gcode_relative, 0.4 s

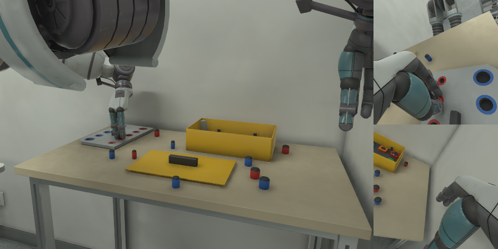R 444 -464 237, 0 0 -100, 100 0 0, 119, tips 21 -14 152, 30 130 154, 6 130 155. L 560 304 36, 0 -4 -100, 73 68 -2, 8, tips 22 -42 153, 30 -70 155, 6 -71 155. Base. Camera -178 -529 351, 79 56 -25, 58 -81 2

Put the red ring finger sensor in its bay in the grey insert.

T2 G91 G1 X0.0 Y0.0 Z0.0 A0.0 B0.0 C0.0 S7.5
T2 M100 (thumb) -0.7 8.6 2.1
T2 M100 (index) 0.4 -4.4 1.4
T2 M100 (middle) -0.4 -4.8 2.0
